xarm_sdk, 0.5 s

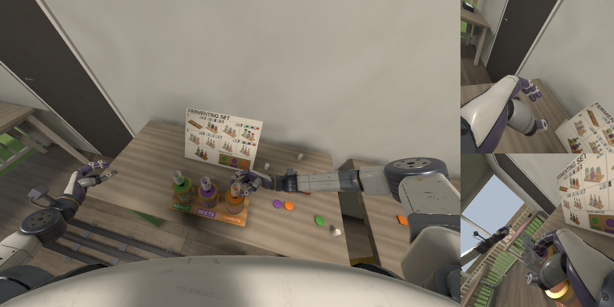R 395 -29 207, -52 85 -8, 85 52 0, 47, tips 15 16 124, 24 78 126, 6 78 125, -10 40 65, -21 39 59. L 438 460 275, 75 -57 -34, -60 -80 0, 45, tips 15 -17 125, 23 -77 125, 6 -76 125, -10 -40 66, -22 -39 60. Base. Head 0 52. Camera 126 0 768, 62 0 -79, 0 -100 0
right.set_servo_cartesian([394.7, -29.2, 206.7, -178.0, -85.3, 119.6])
right.set_gripper_position(414)
right.move_thumb(15.2, 16.0, 124.3)
right.move_index(24.0, 77.7, 125.6)
right.move_middle(6.2, 77.7, 125.2)
right.move_ring(-9.8, 40.5, 64.9)
right.move_little(-21.2, 39.1, 58.8)
left.set_servo_cartesian([437.8, 460.3, 274.7, -179.7, -69.9, -37.3])
left.set_gripper_position(395)
left.move_thumb(15.2, -17.0, 124.7)
left.move_index(23.5, -76.9, 125.4)
left.move_middle(6.4, -76.5, 125.0)
left.move_ring(-9.8, -40.2, 66.1)
left.move_little(-21.6, -39.0, 59.7)
base.move(0.0, 0.0, 0.0)
head.move(-0.1, 52.0)

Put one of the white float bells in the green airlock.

right.set_servo_cartesian([438.7, -91.2, 214.4, -179.4, -71.8, 109.1])
right.set_gripper_position(361)
right.move_thumb(15.2, 18.1, 124.3)
right.move_index(24.0, 74.3, 125.6)
right.move_middle(6.2, 74.5, 125.1)
right.move_ring(-10.3, 40.1, 66.5)
right.move_little(-20.8, 39.3, 59.4)
left.set_servo_cartesian([437.4, 459.9, 275.0, -179.7, -69.9, -37.4])
left.move_thumb(15.3, -16.9, 124.7)
left.move_index(23.5, -77.0, 125.4)
left.move_middle(6.4, -76.6, 125.1)
left.move_ring(-9.9, -40.0, 66.8)
left.move_little(-21.4, -39.1, 59.7)
base.move(0.0, 0.1, 0.0)
